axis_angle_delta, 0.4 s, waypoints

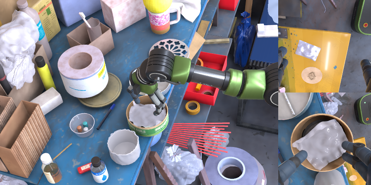R 850 -91 1357, -1 0 -100, -97 24 1, 61, tips 0 -40 145, 12 38 146, -12 38 146. L 601 221 944, 0 0 -100, -100 0 0, 126, tips 0 75 145, 12 -74 147, -12 -74 147. Camera 440 752 2527, 30 -58 -76, -94 -34 -11

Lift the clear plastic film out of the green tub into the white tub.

right position: 0.5 -0.1 0.0; rotation: 0.61 -0.75 -0.27 0.6; gripper: 6.2; thumb: 0.0 0.0 0.0; index: 0.0 0.0 0.0; middle: 0.0 0.0 0.0
left position: -0.1 0.0 0.0; rotation: 0.05 -1.00 0.02 0.1
